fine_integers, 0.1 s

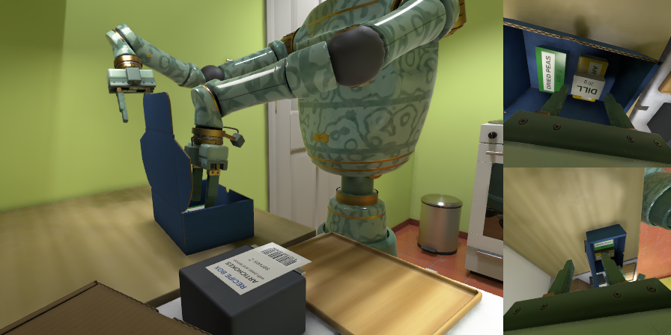R 609 -176 252, -2 37 -93, -100 -4 0, 50. L 530 61 78, 16 1 -99, -5 100 1, 67. Base. Camera 742 677 279, -47 -86 -20, -88 48 -3
60854,-17589,25248,-20583,19786,3978,5047,53020,6072,7850,-669,29828,131,6673,0,0,0

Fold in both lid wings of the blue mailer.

60817,-17601,25268,-20583,19785,3967,5047,52856,7139,12161,-216,29750,-16,5235,-2,0,-2
